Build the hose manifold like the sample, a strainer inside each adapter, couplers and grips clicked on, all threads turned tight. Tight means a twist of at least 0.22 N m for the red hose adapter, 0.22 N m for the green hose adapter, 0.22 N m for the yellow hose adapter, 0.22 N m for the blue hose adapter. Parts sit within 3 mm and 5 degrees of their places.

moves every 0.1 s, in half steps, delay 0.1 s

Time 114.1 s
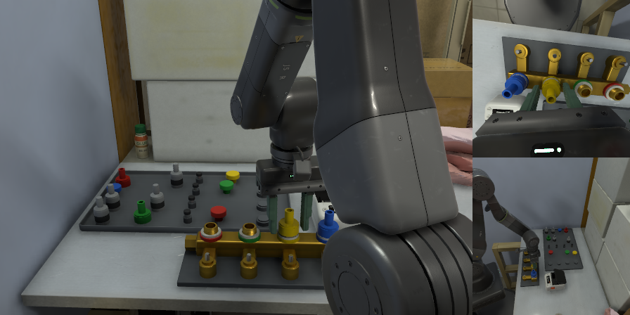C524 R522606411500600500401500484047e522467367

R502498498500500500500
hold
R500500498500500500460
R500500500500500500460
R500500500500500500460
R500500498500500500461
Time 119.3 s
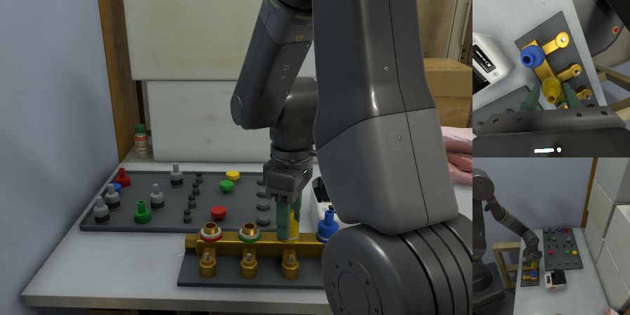C524 R522606411500600500466500406047e522467367

R500500500500398500500
R500500500500398500500
R500500498498396500500
R500498498498396500500
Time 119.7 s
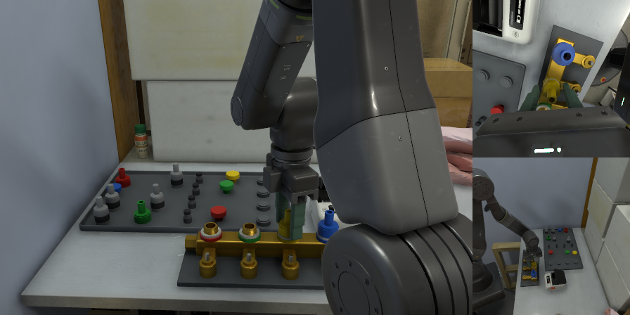C524 R522606411500600500542500409047e522467367

R500498500500398500500
R500500500500398500500
R500500498500396500500
R500498498500396500500
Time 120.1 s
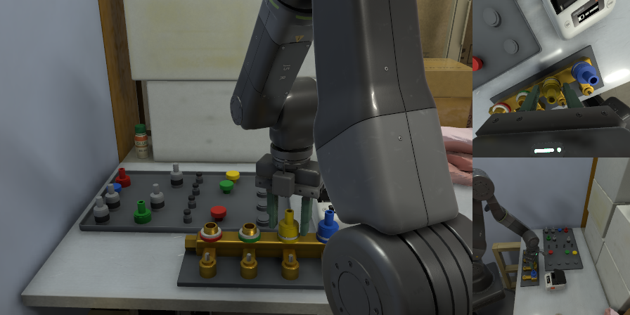C524 R522606411500600500594500466047e522467367

R502498498500396500500
R502500500500398500500
R500500500500398500500
R500500500500396500500
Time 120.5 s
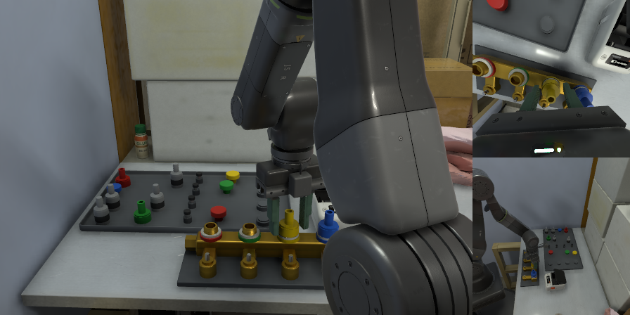C524 R522606411500600500591500542047e522467366

R500498498498396500500
R500498498498398500500
R500500500500398502500
R502500498500396502500
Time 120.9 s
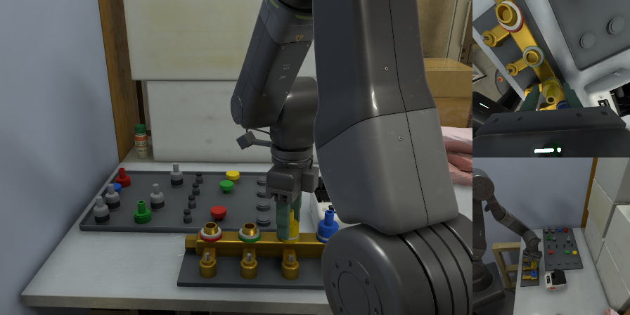C524 R521606411500600500535500594047e522467367

R502498498500396500500
R500498498500398500500
R500500500500398500500
R500500500500396500500
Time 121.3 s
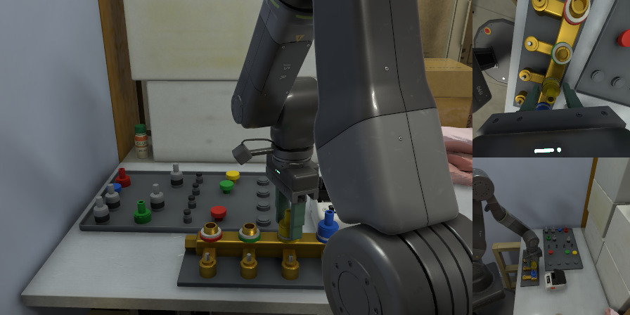C524 R521606411500600500458500591047e523467367

R500500498500404500500
R502498498500440500500
hold
hold
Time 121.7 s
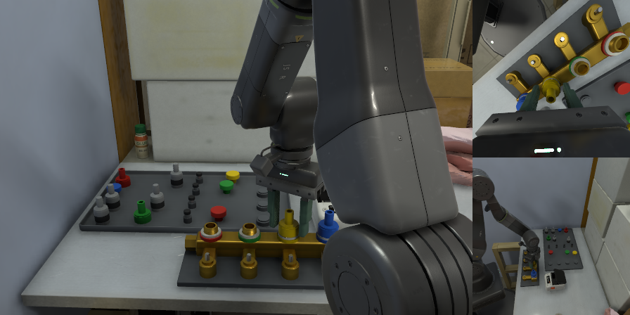C524 R522606411500600499416500554047e522467367

R500500500
R500500500500500500460
R500500498500500500460
R500500498500500500460
R500500498500500500461
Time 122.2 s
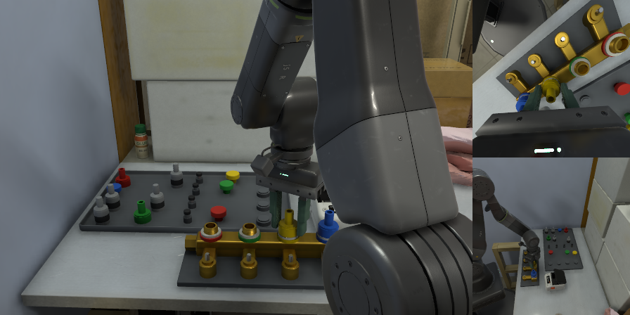C524 R522606411500600499416500554035e522467367

R500498500500508500500
R500498500500546500500
R500498500502586500500
R500498500502606500500
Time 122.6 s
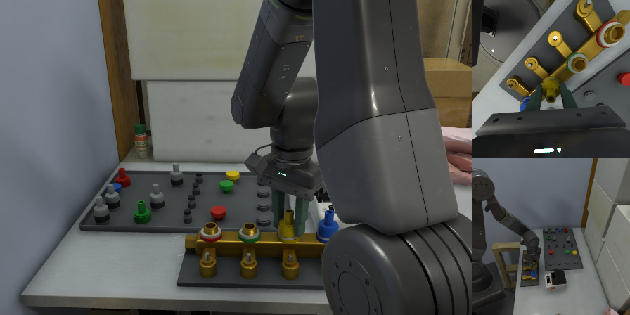C524 R522606411500600499432501573035e522467367

R500498500502610500500
R500498500502608500500
R500498500502608500500
R500498500502610498500
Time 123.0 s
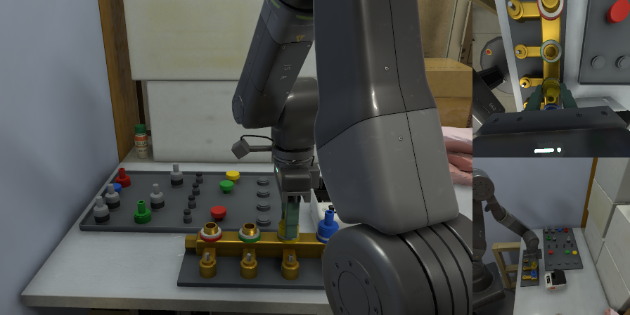C524 R522606411499600500507500600035e523467367

R500498500502610498500
R500498500502608498500
R500498500500608498500
R500498502500610498500
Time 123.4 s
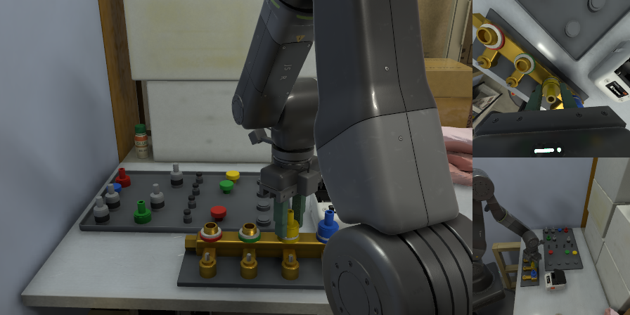C524 R522606411499600500578501562035e523467367

R500498502502610498500
R500498502502608498500
R500498502500608498500
R500498502500608498500
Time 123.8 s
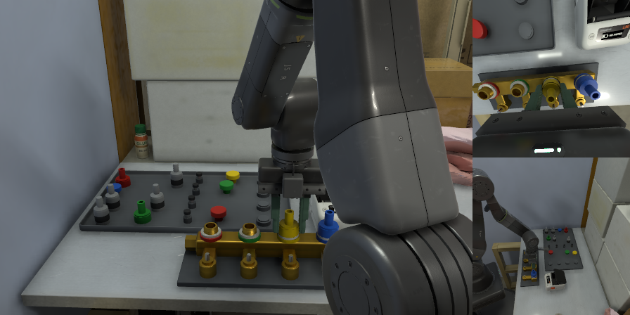C524 R522606411499600500599501485035e522467367

R500498502500608498500
R502498502500610498500
R502498502500610498500
R502496502500608498500
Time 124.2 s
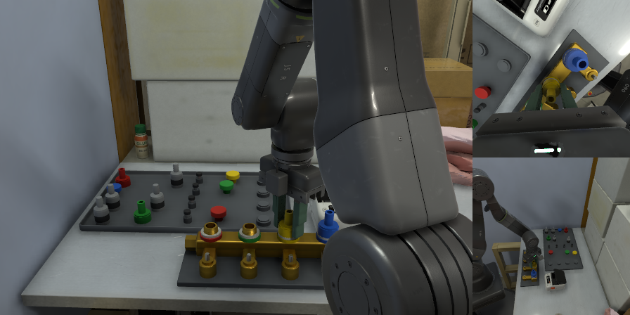C524 R521607411499600500555501417035e522467367

R502496500500604498500
R502496500498586498500
R502496500500566498500
R500496500500540500500
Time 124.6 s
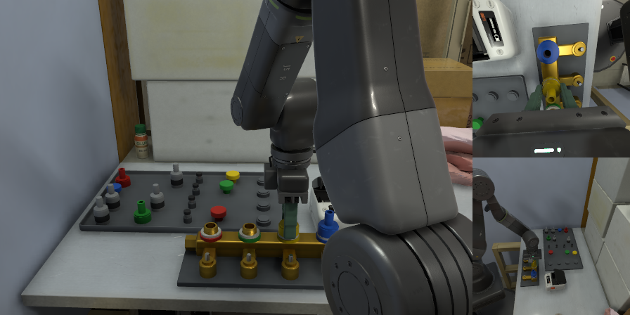C524 R522607411500600500491500400036e522467367

hold
hold
R500498500500506500511
hold
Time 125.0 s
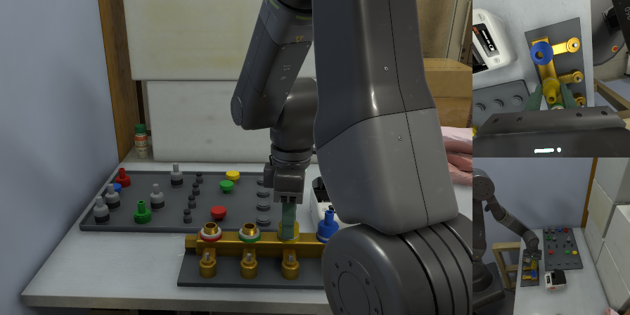C524 R522606411500600500481500402035e522467367

hold
hold
hold
hold
